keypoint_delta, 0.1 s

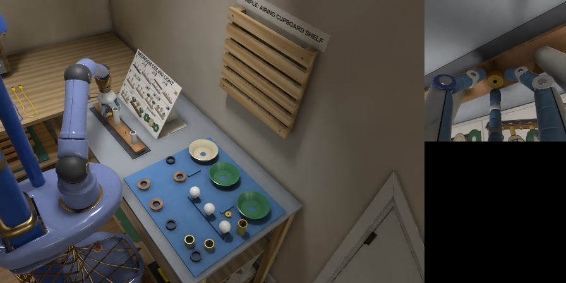R -438 1150 1331, 1 100 0, 28 0 96, 33, tips 0 -25 146, 21 12 147, -21 12 146. Base. Camera 1200, 6 70 71, 100 -8 0

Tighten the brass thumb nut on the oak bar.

R500500501528500498472501499i500500500m500500500
